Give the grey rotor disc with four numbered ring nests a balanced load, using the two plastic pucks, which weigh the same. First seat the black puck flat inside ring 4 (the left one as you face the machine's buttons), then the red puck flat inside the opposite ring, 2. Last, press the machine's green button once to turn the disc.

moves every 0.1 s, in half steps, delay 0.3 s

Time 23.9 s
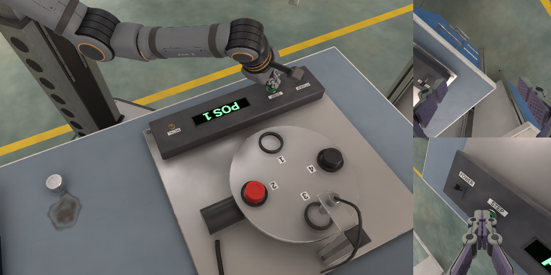C558 R537646385540586532451550428000e435608388 L555620440500600500536500593106e483590468

hold
R497482499
R496462500500500500540
R492432497500500500540
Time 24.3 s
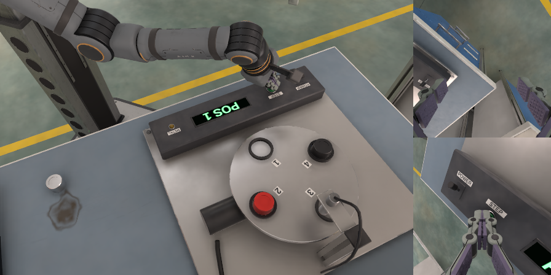C558 R537647385541586532452550428000e435608388 L555619440500600500536500593106e483590468

R487410495500500500540
R476396491500500500540
R468396486500500500540
R459408481500500500540
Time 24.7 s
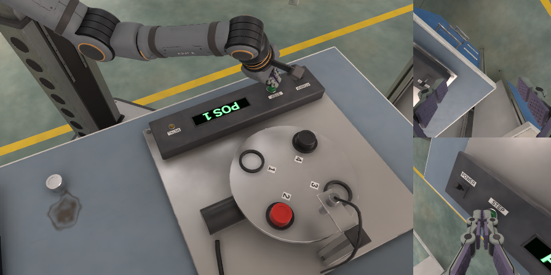C558 R536642385540586532451550428006e435608388 L555620440500600500536500593106e483590468

R456424479500500500540
R462446482501500502540
R470466487501500502532
R481482491
